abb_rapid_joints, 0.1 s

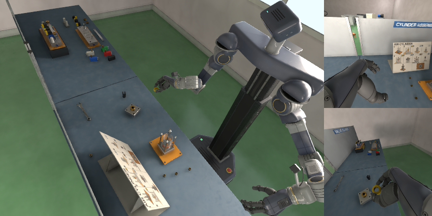R joints 43 18 -59 121 -44 -115 117, 428 -332 239, 66 -25 -71, -36 -93 -1, 11, tips 15 26 124, 15 67 125, 6 37 85, -10 38 59, -21 38 54. L joints 82 60 -51 88 86 -82 15, 482 400 312, 11 -61 -79, -98 -18 0, 69, tips 15 -4 125, 24 -89 125, 6 -88 125, -10 -40 66, -21 -39 60. Torso joints 640. Base. Camera 999 371 1122, -44 -48 -76, -82 57 11
T_ROB_R: MoveAbsJ [42.8,18.4,-58.6,121.5,-44.1,-115.4,117.2], vmax, fine, tool0;
T_ROB_R: g_MoveTo 10.8;
T_ROB_R: Set_thumb [15.1,26.0,124.2];
T_ROB_R: Set_index [15.1,66.9,125.1];
T_ROB_R: Set_middle [5.8,36.8,85.3];
T_ROB_R: Set_ring [-10.1,38.1,59.0];
T_ROB_R: Set_little [-21.1,38.2,54.0];
T_ROB_L: MoveAbsJ [81.9,59.8,-50.9,88.0,85.8,-82.2,15.0], vmax, fine, tool0;
T_ROB_L: g_MoveTo 69.1;
T_ROB_L: Set_thumb [15.4,-4.4,124.6];
T_ROB_L: Set_index [23.9,-88.7,125.4];
T_ROB_L: Set_middle [6.5,-88.4,125.4];
T_ROB_L: Set_ring [-9.8,-39.9,65.8];
T_ROB_L: Set_little [-21.0,-39.4,59.8];
Set_torso [640.1];
Set_base [0.0,0.0,0.0];

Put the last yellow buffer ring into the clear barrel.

T_ROB_R: MoveAbsJ [32.2,18.3,-52.8,124.5,-43.7,-113.6,110.9], vmax, fine, tool0;
T_ROB_R: g_MoveTo 0.0;
T_ROB_R: Set_thumb [15.5,31.0,123.1];
T_ROB_R: Set_index [15.6,62.4,124.5];
T_ROB_R: Set_middle [5.7,37.2,85.7];
T_ROB_R: Set_ring [-10.4,38.1,58.4];
T_ROB_R: Set_little [-20.5,38.3,54.2];
T_ROB_L: g_MoveTo 69.6;
T_ROB_L: Set_thumb [15.3,-4.1,124.6];
T_ROB_L: Set_index [23.9,-88.5,125.4];
T_ROB_L: Set_middle [6.4,-88.4,125.5];
T_ROB_L: Set_ring [-9.8,-39.8,65.8];
T_ROB_L: Set_little [-21.6,-39.4,59.0];
Set_base [0.1,-0.1,0.0];
